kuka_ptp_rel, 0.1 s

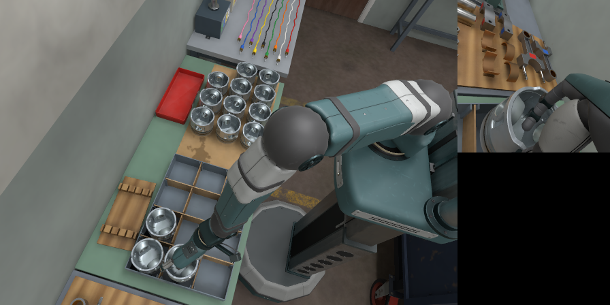R joints -41 72 102 -29 -7, 445 346 149, 3 -7 -100, 69 72 -3, 59, tips 16 8 125, 20 49 120, 5 116 123. Torso joints 959. Base. Camera 391 491 1069, 3 -51 -86, -96 -27 12

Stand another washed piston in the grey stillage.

PTP_REL {A1 0.03, A2 0.49, A3 -0.47, A4 -0.02, A5 -0.02}
GRIP(44.0)
